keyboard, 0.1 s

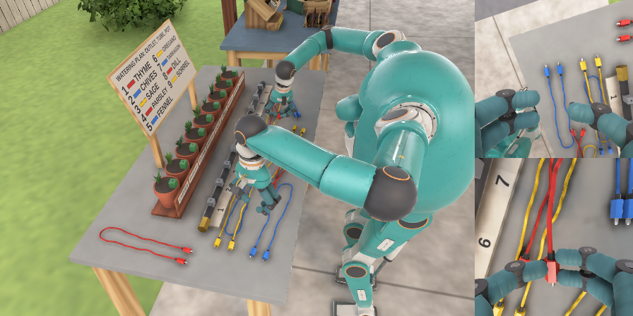R 100 876 1285, -9 98 18, 99 6 16, 7, tips 0 -14 130, 12 10 131, -12 10 130. L -16 701 635, -3 100 0, -82 -2 57, 26, tips 0 22 129, 12 -21 130, -12 -21 130. Base. Camera 933, -5 65 76, 100 8 0

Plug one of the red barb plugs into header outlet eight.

R> a8 r11 w17 i7 q1 j3 x7
